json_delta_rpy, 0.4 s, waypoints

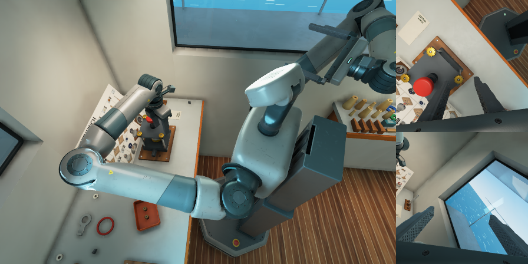R 56 -267 1406, 95 -30 -8, -17 -72 67, 128. L 478 38 1051, 0 -1 -100, -97 23 0, 56. Base. Camera 86 430 1783, 26 -50 -82, -89 -45 0

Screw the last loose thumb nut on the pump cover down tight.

{"right": {"position": {"x": 0.0, "y": 0.0, "z": -0.1}}, "left": {"position": {"x": -45.4, "y": -13.9, "z": 69.3}, "rotation": {"roll": 0.0, "pitch": 0.0, "yaw": -20.8}, "grip": 0.47}, "base": {"forward": 0.1, "left": 0.1, "turn_left": 0.0}}
